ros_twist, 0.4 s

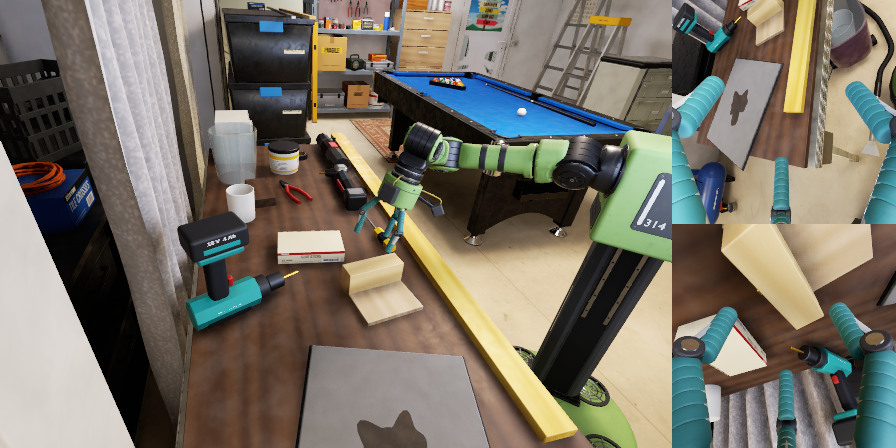R 388 -551 128, 28 -20 -94, 58 81 0, 83. L 495 35 280, -19 -85 -49, -92 33 -22, 102. Camera 1042 -301 581, -75 -41 -52, -51 86 5

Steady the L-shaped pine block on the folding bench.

right_twist: {linear: {x: 0.020, y: -0.015, z: -0.139}, angular: {x: 0.00, y: 0.00, z: 0.00}}
right_gripper: {position: 0.083}
left_twist: {linear: {x: 0.000, y: 0.000, z: 0.000}, angular: {x: 0.00, y: 0.00, z: 0.00}}
left_gripper: {position: 0.102}
